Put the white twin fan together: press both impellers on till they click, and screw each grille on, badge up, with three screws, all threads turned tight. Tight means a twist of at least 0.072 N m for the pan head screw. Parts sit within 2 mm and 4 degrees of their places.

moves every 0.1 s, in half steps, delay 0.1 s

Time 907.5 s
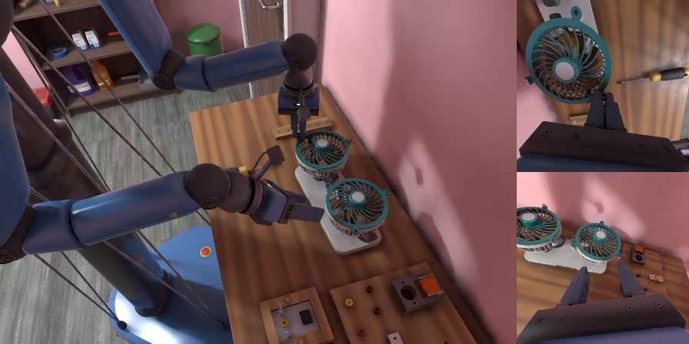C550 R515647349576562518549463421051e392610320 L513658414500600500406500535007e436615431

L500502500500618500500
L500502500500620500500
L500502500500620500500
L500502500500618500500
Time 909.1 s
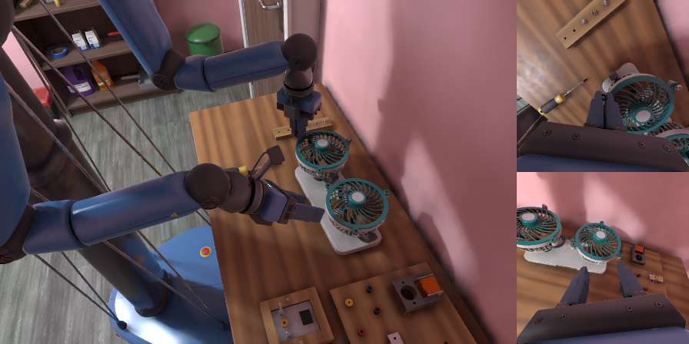C550 R515647349576562518549463421051e392610320 L513658414500600500580500440007e436615431

hold
hold
hold
L500498500
hold
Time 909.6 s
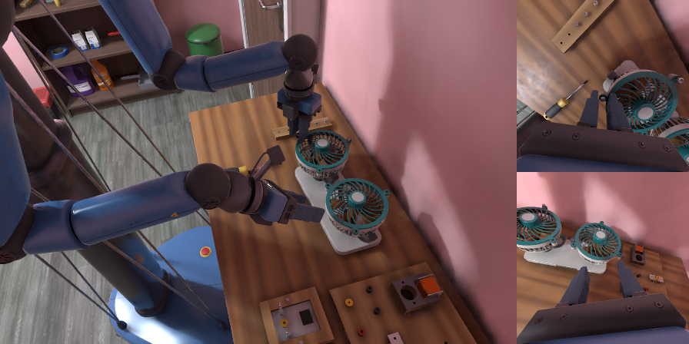C550 R515647349576562518549463421051e392610320 L513658414500600500579500439019e436615431

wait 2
L500498500500498500500
L501494502500494500500
L501484504500482500500
L500476510500468500500
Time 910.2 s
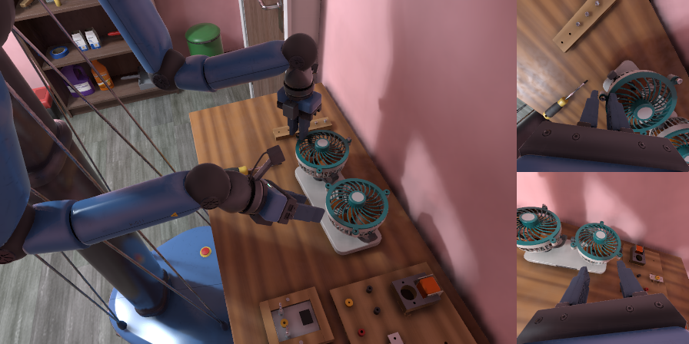C550 R515647349576562518549463421051e392610320 L513657414500600500581500442019e437615431

L500472524500448500500
L502474542500428500500
L503490558500410500500
L504512570500398500500
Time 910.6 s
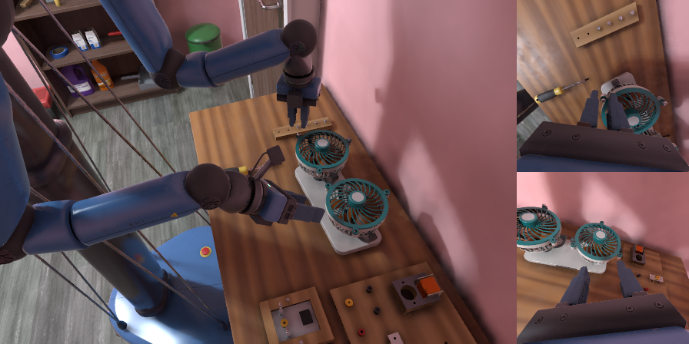C550 R515647349576562518549463421051e392610320 L513651421500600500599500484019e437615433

L503540573500392500500
L505564574500388500500
L502580571501390502500
L502588564501394502500
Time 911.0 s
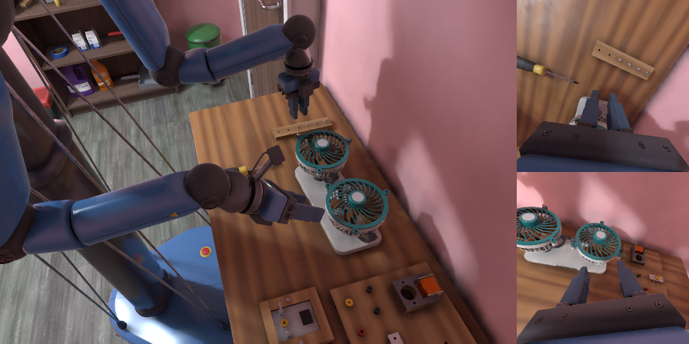C550 R515647349576562518549463421051e392610320 L514662437500600500578500563019e435615436

L503582554500404500500
L502570545502418499500
L501552533502440499500
L500536522502460499500
